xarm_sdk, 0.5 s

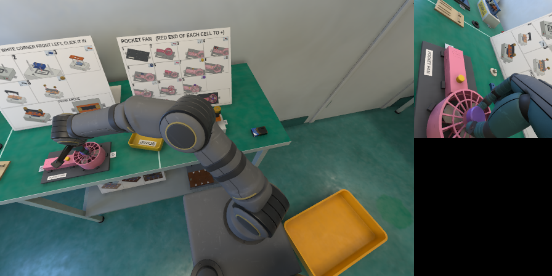R 386 492 67, -1 -1 -100, 71 71 -1, 11, tips 13 23 105, 12 56 105, 6 37 54. Base. Camera 7 144 600, 52 -13 -84, -23 -97 0
arm.set_servo_cartesian([385.6, 491.7, 66.7, -179.5, 0.0, 135.1])
arm.set_gripper_position(118)
arm.move_thumb(12.7, 23.0, 104.7)
arm.move_index(12.3, 56.3, 105.2)
arm.move_middle(5.5, 37.3, 54.3)
base.move(0.0, 0.0, 0.0)

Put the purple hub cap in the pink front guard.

arm.set_servo_cartesian([385.4, 491.3, 61.1, -179.5, 0.1, 135.1])
arm.set_gripper_position(136)
arm.move_thumb(12.6, 21.2, 104.6)
arm.move_index(12.3, 58.0, 105.3)
arm.move_middle(5.5, 37.4, 54.2)
